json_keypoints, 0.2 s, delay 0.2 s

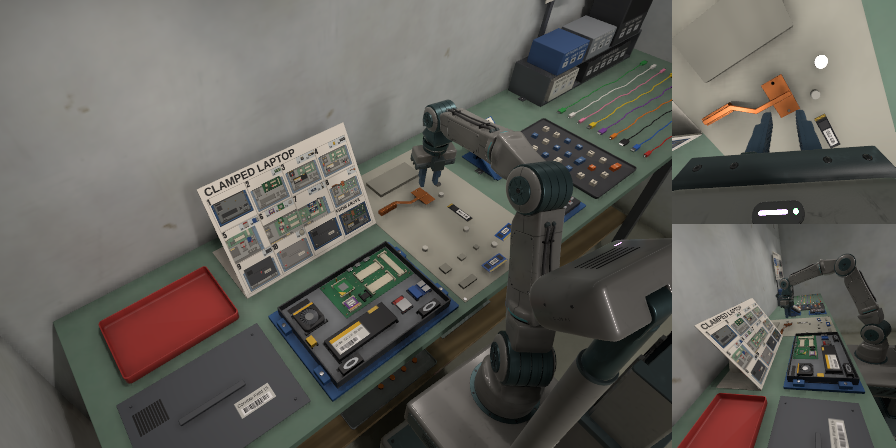R 571 -172 81, 4 -2 -100, -36 -93 0, 29. Base. Camera -131 597 986, 58 -37 -73, -56 -83 -2
{"arm": {"points": [566.0, -169.7, 201.0, 579.9, -148.6, 81.1, 562.1, -194.5, 81.1]}, "base": [0.0, 0.0, 0.000]}

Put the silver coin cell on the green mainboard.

{"arm": {"points": [597.3, -250.6, 181.2, 608.7, -228.2, 61.3, 586.6, -272.1, 61.1]}}
